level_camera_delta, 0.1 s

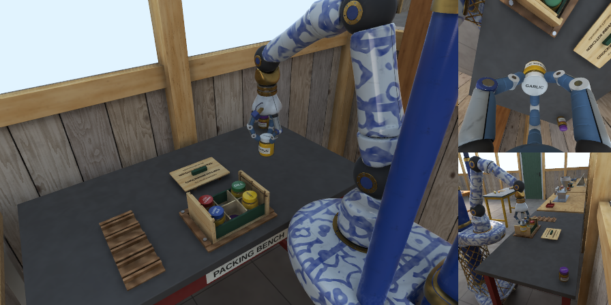R 100 478 881, 1 100 1, -55 0 84, 37, tips 0 -26 146, 23 13 146, -23 14 146. Base. Camera 660, -2 52 86, 100 5 0

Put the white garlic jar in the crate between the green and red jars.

R460499459499500500485t500514495i482490491m519490491 B500500500
